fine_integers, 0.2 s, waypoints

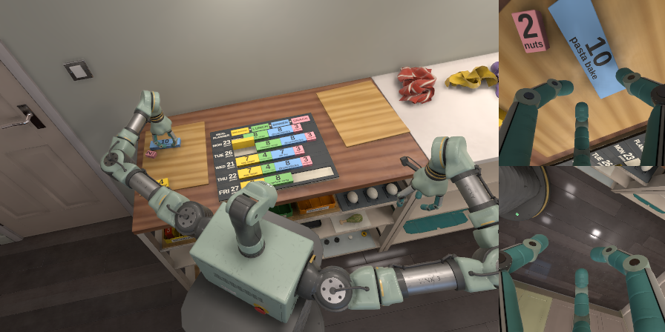R 428 -355 166, 0 0 -100, 56 -83 0, 48, tips 0 -54 147, 18 11 147, -19 10 147. L 361 635 59, -1 -1 -100, 83 56 -1, 48, tips 0 55 147, 18 -10 147, -18 -10 147. Base. Camera -220 -212 1041, 50 36 -79, 48 -87 -10
42826,-35492,16617,-30007,-9286,-23,4799,0,-5392,14651,1770,1076,14681,-1866,1037,14685,36129,63501,5853,-14796,-27669,144,4828,0,5466,14714,1836,-1009,14673,-1798,-1048,14709,0,0,0

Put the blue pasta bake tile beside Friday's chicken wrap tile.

42816,-35513,16610,-29997,-9283,-27,4827,0,-5405,14568,1773,1115,14753,-1831,1029,14673,35547,66983,5243,-14974,-27579,27,4850,0,5491,14731,1711,-1113,14711,-1757,-1010,14706,9,32,-10
